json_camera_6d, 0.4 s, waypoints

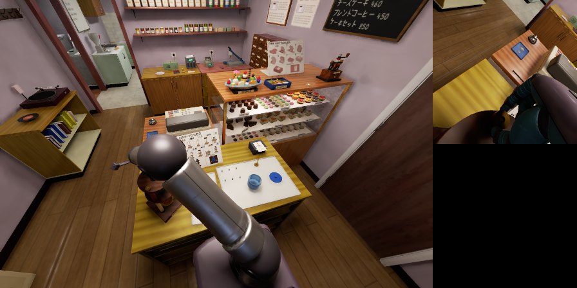R -391 135 799, 0 73 69, -52 -59 62, 11, tips 16 28 124, 16 65 125, 6 44 66, -10 41 59, -21 40 53. Base. Camera 979, 0 -72 -70
{"arm": {"position": [-0.391, 0.135, 0.799], "rotation": [-0.857, 0.350, -0.378, -0.515, -0.589, 0.622], "gripper": 0.011, "thumb": [0.016, 0.028, 0.124], "index": [0.016, 0.065, 0.125], "middle": [0.006, 0.044, 0.066], "ring": [-0.010, 0.041, 0.059], "little": [-0.021, 0.040, 0.053]}, "base": [0.000, 0.000, 0.000]}

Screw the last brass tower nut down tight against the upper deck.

{"arm": {"position": [-0.391, 0.134, 0.799], "rotation": [-0.899, -0.306, 0.313, 0.438, -0.626, 0.645], "gripper": 0.000, "thumb": [0.016, 0.037, 0.122], "index": [0.017, 0.053, 0.122], "middle": [0.006, 0.044, 0.063], "ring": [-0.010, 0.041, 0.057], "little": [-0.021, 0.041, 0.051]}, "base": [0.000, 0.000, 0.000]}
